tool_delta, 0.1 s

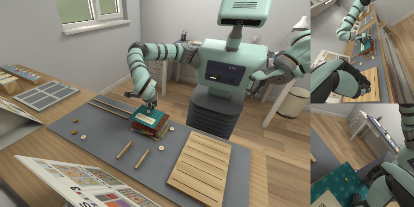R -10 448 561, -1 100 -4, 39 4 92, 17, tips 14 19 91, 14 59 91, 5 38 53. L 366 293 478, 0 100 0, 100 0 6, 0, tips 12 -34 104, 18 -42 105, 4 -41 105. Base. Camera 1345, 1 58 81, 100 -2 0

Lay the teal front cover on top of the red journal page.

R500502504501499503485t500511496i501490496m500500501 L500500500t501496499i500503499m500501500 B500500500
